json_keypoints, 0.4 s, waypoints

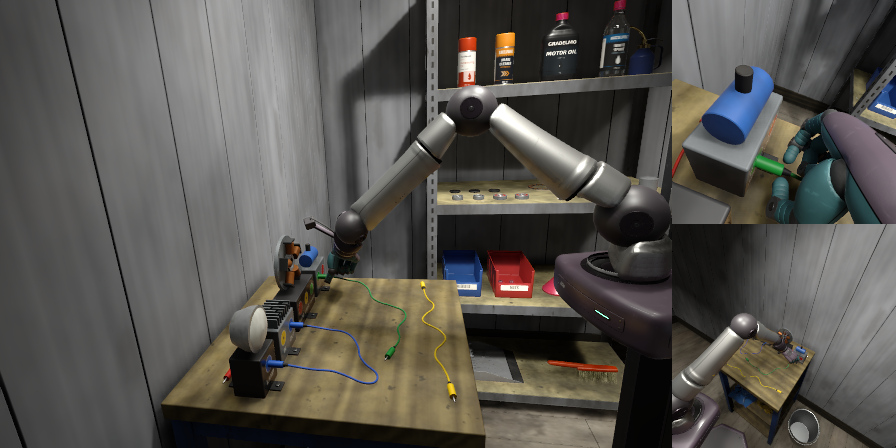R 625 -320 40, 37 -10 -92, -25 -97 0, 7, tips 18 31 108, 18 63 108, 6 43 71, -10 40 65, -21 39 59. Base. Camera 625 691 498, -3 -96 -29, -100 5 -7
{"arm": {"points": [580.6, -308.7, 151.0, 628.2, -307.3, 40.1, 621.5, -333.1, 40.1], "thumb": [17.8, 31.2, 107.7], "index": [17.9, 62.8, 107.9], "middle": [6.3, 43.1, 71.3], "ring": [-9.6, 40.5, 65.2], "little": [-21.2, 39.1, 58.6]}, "base": [0.0, 0.0, 0.000]}

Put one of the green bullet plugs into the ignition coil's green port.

{"arm": {"points": [591.3, -311.3, 149.6, 638.0, -313.0, 38.6, 632.9, -332.4, 38.5], "thumb": [17.6, 35.9, 107.0], "index": [18.2, 57.7, 107.9], "middle": [6.3, 44.1, 74.3], "ring": [-9.7, 40.6, 65.6], "little": [-21.2, 39.2, 59.8]}, "base": [-0.4, 0.2, 0.000]}
